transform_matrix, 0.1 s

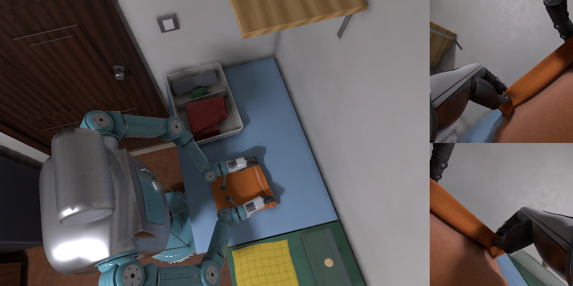R 581 -123 847, 80 0 -60, 60 0 80, 1, tips 16 35 124, 21 51 126, 5 52 127. L 575 62 847, 80 0 -61, -61 0 -80, 5, tips 18 -36 124, 23 -56 127, 6 -57 128. Base. Camera 363 -256 2044, 5 37 -93, 95 -32 -7
right matrix: -0.001 0.605 0.796 0.581 1.000 -0.002 0.002 -0.123 0.003 0.796 -0.605 0.847; gripper: 0.001; thumb: 0.016 0.035 0.124; index: 0.021 0.051 0.126; middle: 0.005 0.052 0.127
left matrix: 0.001 -0.605 0.796 0.575 -1.000 -0.001 0.001 0.062 0.000 -0.796 -0.605 0.847; gripper: 0.005; thumb: 0.018 -0.036 0.124; index: 0.023 -0.056 0.127; middle: 0.006 -0.057 0.128
base: 0.000 0.000 0.000

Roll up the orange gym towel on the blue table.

right matrix: -0.001 0.562 0.827 0.572 1.000 -0.002 0.002 -0.124 0.003 0.827 -0.562 0.844; gripper: 0.000; thumb: 0.018 0.061 0.114; index: 0.019 0.030 0.116; middle: 0.005 0.040 0.120
left matrix: 0.010 -0.563 0.827 0.564 -1.000 0.001 0.013 0.065 -0.008 -0.827 -0.562 0.843; gripper: 0.000; thumb: 0.018 -0.062 0.113; index: 0.019 -0.032 0.117; middle: 0.005 -0.043 0.120
